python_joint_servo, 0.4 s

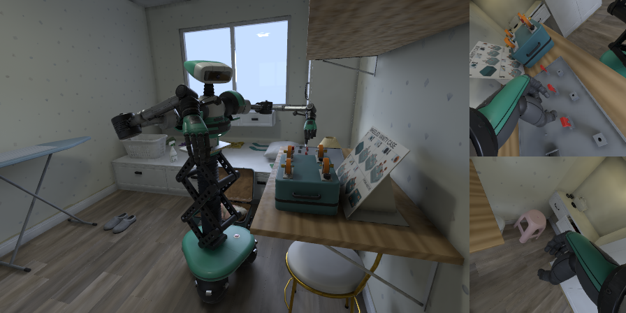R joints 132 98 -106 115 -114 87 -131, 423 -490 1116, 1 1 -100, 82 -57 0, 42, tips 15 18 125, 21 75 125, 4 76 125, -12 76 122, -28 78 109. L joints 65 73 -59 80 117 -79 -74, 480 393 973, 1 0 -100, -27 96 -1, 19, tips 15 -23 124, 15 -71 125, 6 -44 74, -10 -41 66, -22 -39 60. Torso joints 287. Base. Camera 926 -1003 1336, -56 77 -30, 81 58 -4
right.servo_j([2.301, 1.715, -1.853, 2.013, -1.994, 1.511, -2.285])
right.gripper.move(0.042)
right.move_thumb(0.015, 0.018, 0.125)
right.move_index(0.021, 0.075, 0.125)
right.move_middle(0.004, 0.076, 0.125)
right.move_ring(-0.012, 0.076, 0.122)
right.move_little(-0.028, 0.078, 0.109)
left.servo_j([1.133, 1.278, -1.028, 1.394, 2.041, -1.372, -1.285])
left.gripper.move(0.019)
left.move_thumb(0.015, -0.023, 0.124)
left.move_index(0.015, -0.071, 0.125)
left.move_middle(0.006, -0.044, 0.074)
left.move_ring(-0.010, -0.041, 0.066)
left.move_little(-0.022, -0.039, 0.060)
torso.move(0.287)
base.move(0.000, 0.000, 0.000)

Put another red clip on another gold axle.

right.move_thumb(0.015, 0.019, 0.124)
left.servo_j([1.106, 1.280, -1.017, 1.282, 2.055, -1.423, -1.401])
